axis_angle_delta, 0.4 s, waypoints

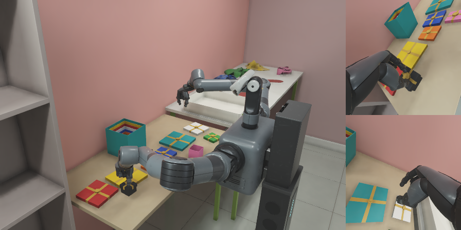R 582 -359 992, 0 0 -100, 94 -35 0, 15, tips 17 24 123, 25 68 124, 6 44 74, -13 40 66. L 480 287 864, -2 1 -100, -85 53 2, 8, tips 16 -29 124, 25 -64 126, 6 -44 70, -13 -41 62. Base. Camera -288 1114 1698, 49 -77 -42, -84 -54 1

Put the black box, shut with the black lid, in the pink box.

right position: 0.0 0.0 0.0; gripper: 1.6; thumb: 0.0 0.0 0.0; index: 0.0 0.0 0.0; middle: 0.0 0.0 0.0; ring: 0.0 0.0 0.0
left position: -2.0 -15.2 1.6; rotation: -0.19 -0.19 0.96 3.0; gripper: 0.0; thumb: 0.1 -0.6 -0.1; index: 0.0 0.5 -0.1; middle: 0.0 0.0 0.1; ring: 0.0 0.0 0.1
base: 0.0 0.0 0.0
